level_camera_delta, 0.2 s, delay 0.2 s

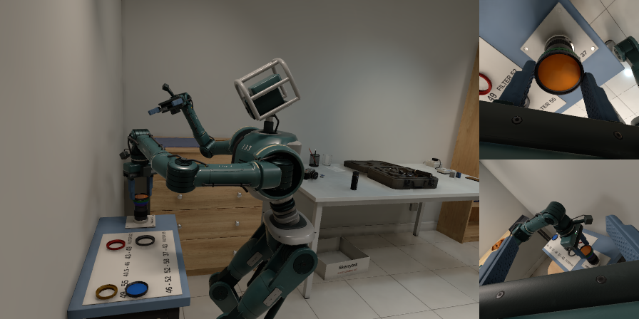R -320 123 1372, -25 14 -96, -88 39 29, 110. L -332 416 1105, 0 100 -1, 69 0 73, 58. Base. Camera 524, 2 23 97, 100 -7 0

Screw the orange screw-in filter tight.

R500500500 L500498500499434500515 B500500500
